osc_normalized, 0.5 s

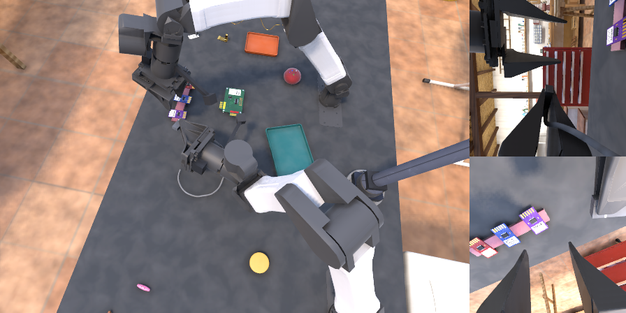R 511 -163 93, 27 0 -96, 35 93 10, 49. L 474 -93 102, 91 -41 1, 9 18 -98, 8. Camera 352 258 697, -2 -42 -91, -99 -9 6

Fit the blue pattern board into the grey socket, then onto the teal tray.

[0.013, -0.419, -0.298, -0.110, 0.033, 0.165, -0.32, -0.056, -0.052, 0.054, 0.038, -0.093, -0.007, 1.00]
